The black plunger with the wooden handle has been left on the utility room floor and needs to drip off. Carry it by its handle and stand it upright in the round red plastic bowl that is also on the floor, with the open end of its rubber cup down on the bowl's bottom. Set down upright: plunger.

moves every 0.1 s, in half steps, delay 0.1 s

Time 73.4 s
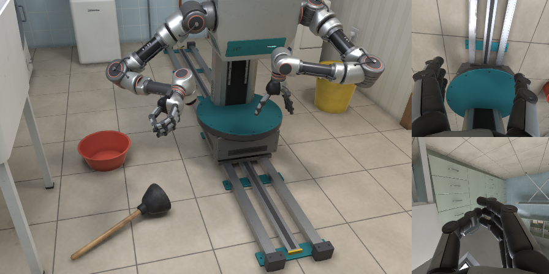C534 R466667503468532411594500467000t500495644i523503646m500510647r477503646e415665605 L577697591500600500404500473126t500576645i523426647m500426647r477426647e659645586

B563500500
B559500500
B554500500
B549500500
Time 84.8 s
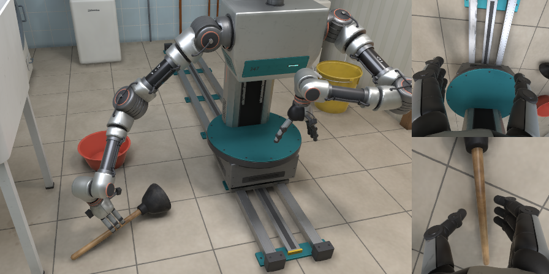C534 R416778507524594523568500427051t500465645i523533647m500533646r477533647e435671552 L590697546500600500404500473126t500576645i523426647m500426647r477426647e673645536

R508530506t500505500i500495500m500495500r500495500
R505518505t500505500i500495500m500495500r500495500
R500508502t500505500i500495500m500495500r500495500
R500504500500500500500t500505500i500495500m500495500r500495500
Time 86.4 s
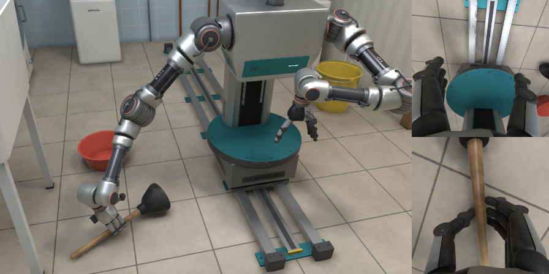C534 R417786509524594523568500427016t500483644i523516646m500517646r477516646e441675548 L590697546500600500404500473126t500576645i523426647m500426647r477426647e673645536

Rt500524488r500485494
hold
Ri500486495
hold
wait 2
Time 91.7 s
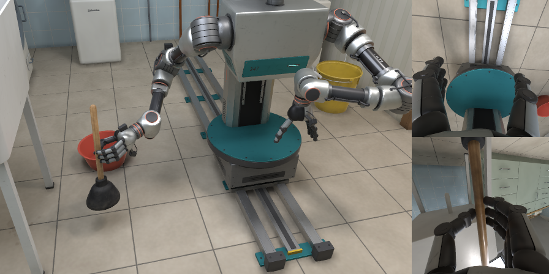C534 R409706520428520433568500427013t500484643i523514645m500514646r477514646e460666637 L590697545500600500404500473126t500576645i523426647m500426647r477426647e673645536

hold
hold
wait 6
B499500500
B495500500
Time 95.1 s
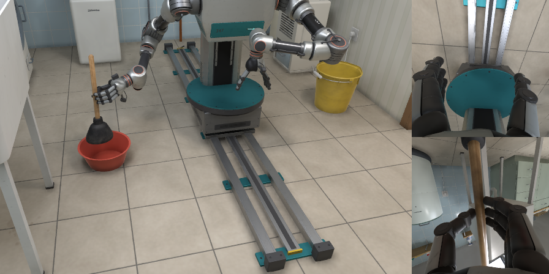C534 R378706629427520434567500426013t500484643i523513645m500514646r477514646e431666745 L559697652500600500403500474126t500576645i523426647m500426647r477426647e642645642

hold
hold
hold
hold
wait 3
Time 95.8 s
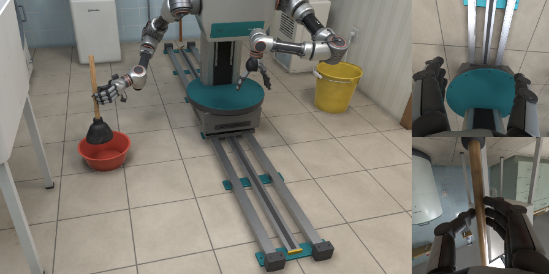C534 R378706629427520434567500426013t500484643i523513645m500514646r477514646e431666745 L559697652500600500404500474126t500576645i523426647m500426647r477426647e642645642

hold
Ri500489496m500484493
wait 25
R504518499
R506540499501500498500
R506556499
R508566498501500498500
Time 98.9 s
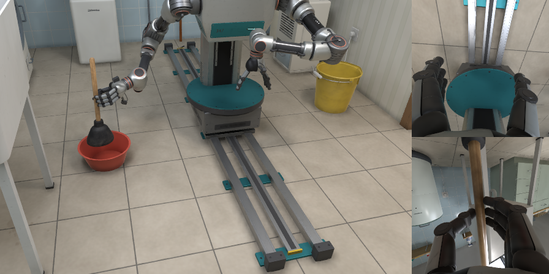C534 R379712629427521434567499426013t500484643i523513645m500514646r477514646e432669742 L559697652500600500404500474126t500576645i523426647m500426647r477426647e642645642

R506576499503500497500m500484492e500524477
R504582499503500497500e495522472
R504576499
R502564501501500498500
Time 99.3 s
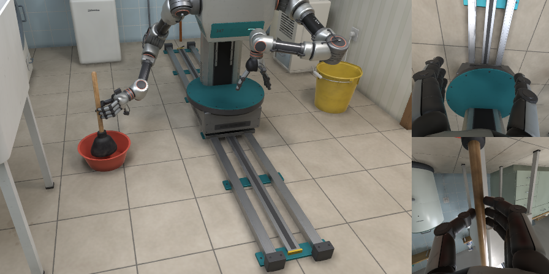C534 R380727628428523435567500426013t500484644i523513645m500514645r477513646e432673738 L559697652500600500404500474126t500576645i523426647m500426647r477426647e642645642

R500550502
R500536500
R500522500
R500512500
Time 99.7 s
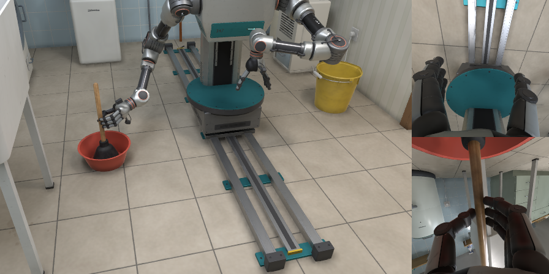C534 R380740628428524435567499426013t500484644i523513645m500514645r477513646e432677733 L559697652500600500404500474126t500576645i523426647m500426647r477426647e642645642

R500504500
hold
hold
hold
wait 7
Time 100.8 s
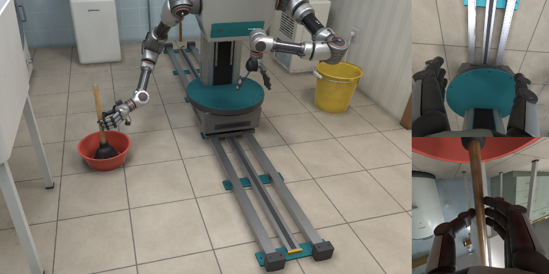C534 R380740628428524435567499426013t500484644i523513645m500514645r477513646e432677732 L559697652500600500404500474126t500576645i523426647m500426647r477426647e642645642

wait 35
R502504501t500512496i500494498m500491496r500493498
R503504503t500501500i500499500m500499500r500499500
Rt500499500i500501500m500501500r500501500
R503504503t500499500i500502500m500501500r500501500
R505504505t500499499m500502499r500502499
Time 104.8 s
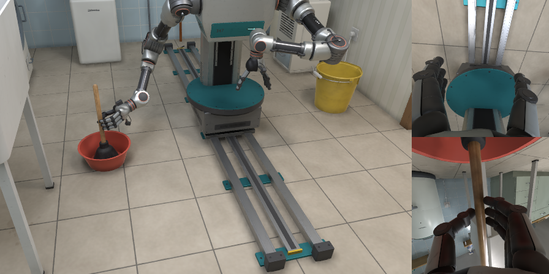C534 R380740628428524435567499426017t500481644i523515646m500516646r477516646e432677732 L559697652500600500404500474126t500576645i523426647m500426647r477426647e642645642

R508502506t500498499i500502499m500502499r500502499
R511498512t500492500i500509500m500509500r500510500
R517492516t500484500i500515501m500515501r500517500
R527486524t500481500i500519501m500518501r500520500
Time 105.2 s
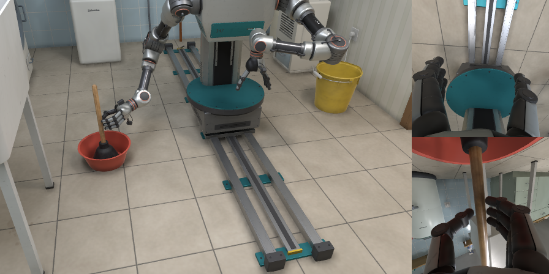C534 R382740631428524435567499426032t500474644i523523646m500524646r477524646e433676735 L559697652500600500404500474126t500576645i523426647m500426647r477426647e642645642

R535482532t500480501i500520501m500519501r500519501
R543478538i500515500m500514500r500513500
R549476545
R548476543t500496500
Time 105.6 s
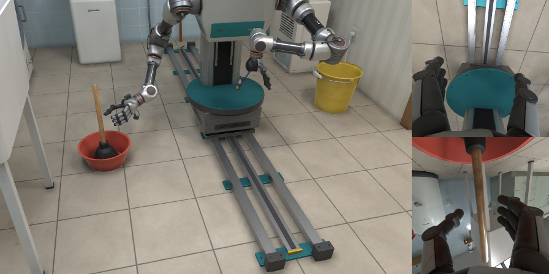C534 R391736638428525435567499426067t500457645i523541647m500541647r477542647e437673741 L559697652500600500404500474126t500576645i523426647m500426647r477426647e642645642

R543478538i500502500r500501500
R533482531
R524486521
R513494511
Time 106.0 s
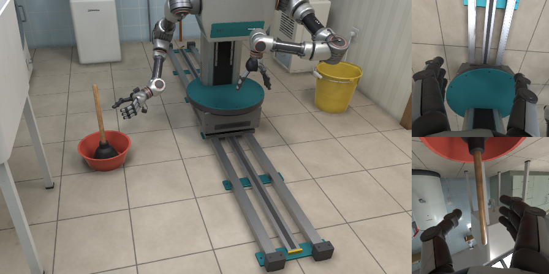C534 R399731646428525435567499426071t500455645i523543646m500544646r477544646e443668750 L559697652500600500404500474126t500576645i523426647m500426647r477426647e642645642

hold
hold
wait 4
R501502498
hold
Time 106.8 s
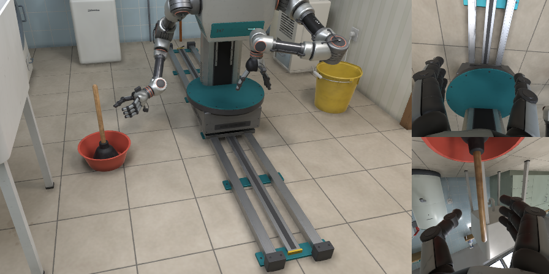C534 R400731647428524435567499426071t500455645i523544646m500544646r477544646e444667751 L559697652500600500404500474126t500576645i523426647m500426647r477426647e642645642

hold
hold
hold
hold
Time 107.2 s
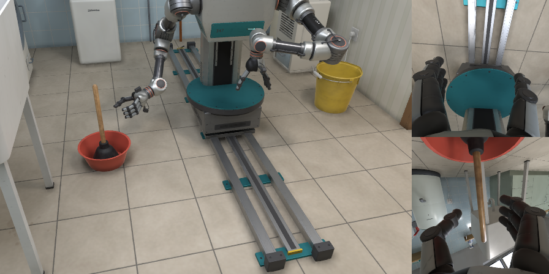C534 R400731646428524435567499426071t500455645i523544646m500544646r477544646e444667750 L559697652500600500404500474126t500576645i523426647m500426647r477426647e642645642

hold
hold
hold
hold
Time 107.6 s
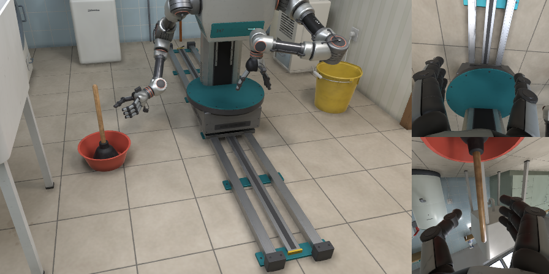C534 R400731646428524435567499426071t500455645i523544646m500544646r477544646e444667750 L559697652500600500404500474126t500576645i523426647m500426647r477426647e642645642

hold
hold
hold
hold
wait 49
done
